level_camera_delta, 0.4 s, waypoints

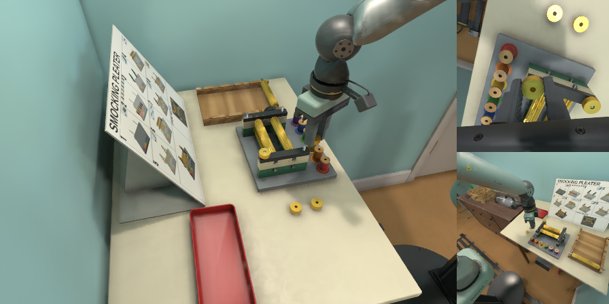R 183 474 517, 0 100 0, -79 0 -62, 24. Camera 612, -1 71 71, 100 1 0

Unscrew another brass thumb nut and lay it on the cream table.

R529509464500590499476
